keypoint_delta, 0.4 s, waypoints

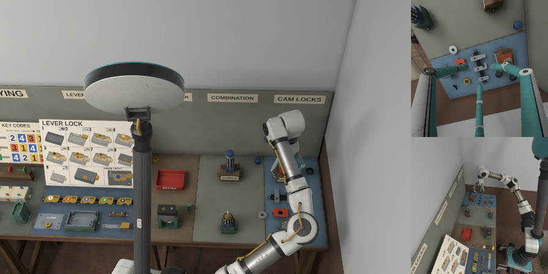R 262 1498 1145, -1 100 1, 77 0 64, 59, tips 0 -36 199, 31 18 199, -31 18 199. Base. Camera 1668, -2 74 67, 100 3 0

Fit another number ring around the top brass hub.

R589537560491501509515500490t500500500i500500500m500499500 B500499500
